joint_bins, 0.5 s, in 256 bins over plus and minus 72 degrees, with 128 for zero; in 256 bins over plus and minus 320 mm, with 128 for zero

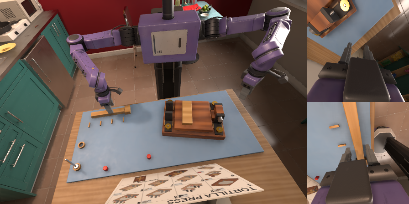R joints 109 81 65 119 59 101 -92, 425 -350 67, 0 0 -100, -99 -14 0, 46. L joints 131 69 56 110 -41 -109 -68, 463 335 169, 0 0 -100, -65 76 0, 38. Torso joints 766. Base. Camera 950 -41 709, -65 -8 -76, -1 100 -9

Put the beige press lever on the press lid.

122 127 124 127 129 116 134 124 128 128 128 128 128 128 128 103 128 128 128 128
